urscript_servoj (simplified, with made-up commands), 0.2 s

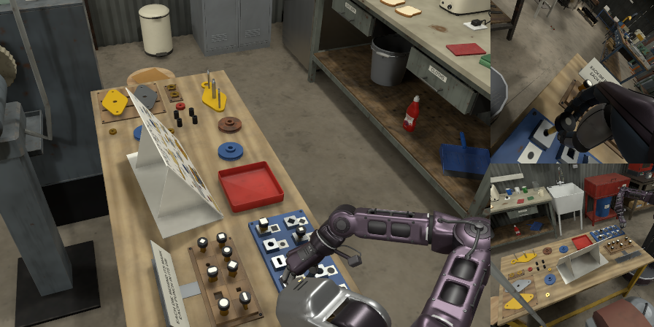R joints 99 61 -110 113 118 -50 -52, 416 -144 917, 1 0 -100, 1 100 0, 21, tips 13 22 104, 20 58 105, 5 55 105, -9 36 47, -18 35 42. Torso joints 622. Base. Camera -149 196 1843, 72 -25 -65, -33 -94 1
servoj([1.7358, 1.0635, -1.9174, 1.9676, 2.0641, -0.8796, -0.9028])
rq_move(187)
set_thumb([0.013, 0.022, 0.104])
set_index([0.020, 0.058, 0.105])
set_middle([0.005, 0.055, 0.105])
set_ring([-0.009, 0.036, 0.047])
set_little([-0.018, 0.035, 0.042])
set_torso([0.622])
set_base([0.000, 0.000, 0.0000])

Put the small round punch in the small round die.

servoj([1.7158, 1.0646, -1.9218, 1.9657, 2.0537, -0.8690, -0.9132])
rq_move(233)
set_thumb([0.014, 0.038, 0.099])
set_index([0.019, 0.049, 0.103])
set_middle([0.005, 0.047, 0.102])
set_base([0.000, 0.000, -0.0001])
